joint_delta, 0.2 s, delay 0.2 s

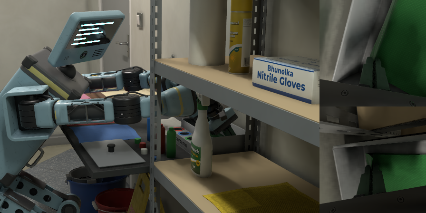R joints 134 13 -91 43 74 -65 99, 828 -175 32, 56 -2 -83, -76 -42 -50, 3. L joints 138 -2 -97 46 -102 71 165, 764 6 31, 50 0 -86, -79 -40 -46, 4. Torso joints 202. Base. Camera 533 -1975 576, 1 98 -22, 100 0 1

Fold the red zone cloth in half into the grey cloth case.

R500500499502497500505515 L500500500500500500500514 B500500500
